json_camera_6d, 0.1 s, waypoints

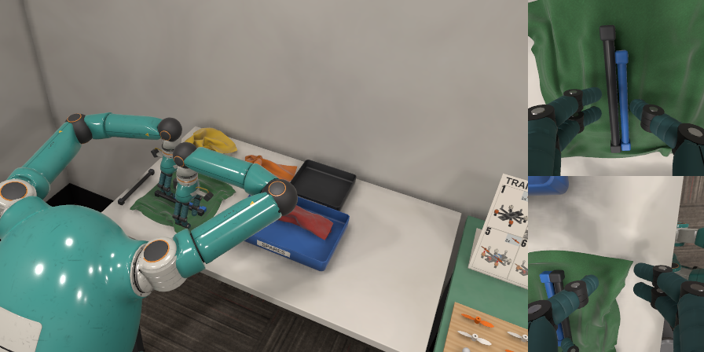R -225 125 1536, -5 78 63, -42 55 -72, 36, tips 0 -27 145, 12 27 147, -12 26 147. L -291 42 1661, -4 77 64, 57 -50 65, 29, tips 0 23 145, 12 -23 147, -12 -23 146. Base. Camera 1163, 5 -77 -64
{"right": {"position": [-0.225, 0.125, 1.536], "rotation": [0.904, 0.301, -0.303, -0.425, 0.552, -0.718], "gripper": 0.036, "thumb": [0.000, -0.027, 0.145], "index": [0.012, 0.027, 0.147], "middle": [-0.012, 0.026, 0.147]}, "left": {"position": [-0.291, 0.042, 1.661], "rotation": [-0.817, -0.395, 0.419, 0.575, -0.503, 0.646], "gripper": 0.029, "thumb": [0.000, 0.023, 0.145], "index": [0.012, -0.023, 0.147], "middle": [-0.012, -0.023, 0.146]}, "base": [0.000, 0.000, 0.000]}

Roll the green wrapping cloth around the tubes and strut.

{"right": {"position": [-0.226, 0.125, 1.536], "rotation": [0.907, 0.295, -0.302, -0.420, 0.558, -0.715], "gripper": 0.036, "thumb": [0.000, -0.028, 0.145], "index": [0.012, 0.026, 0.147], "middle": [-0.012, 0.027, 0.147]}, "left": {"position": [-0.318, 0.023, 1.661], "rotation": [-0.744, -0.451, 0.492, 0.666, -0.453, 0.592], "gripper": 0.025, "thumb": [0.000, 0.023, 0.145], "index": [0.012, -0.021, 0.146], "middle": [-0.012, -0.022, 0.146]}, "base": [0.000, 0.000, 0.000]}
